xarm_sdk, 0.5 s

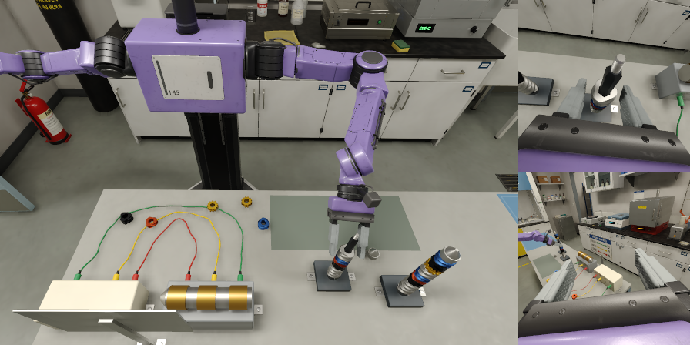R 435 -500 1259, 65 76 -7, 76 -64 9, 94. L 610 424 969, 75 -6 -66, -8 -100 0, 54. Base. Camera 877 216 1562, -64 0 -76, -2 100 1
right.set_servo_cartesian([435.0, -500.3, 1259.1, 126.7, -83.3, 102.7])
right.set_gripper_position(850)
left.set_servo_cartesian([610.5, 424.3, 968.6, 179.8, -48.9, -4.5])
left.set_gripper_position(489)
base.move(0.0, 0.0, 0.0)

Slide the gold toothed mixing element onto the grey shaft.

right.set_servo_cartesian([434.7, -500.2, 1259.2, 126.6, -83.3, 102.8])
left.set_servo_cartesian([532.2, 377.5, 962.6, 180.6, -48.8, -15.6])
base.move(-0.2, 0.0, 0.0)
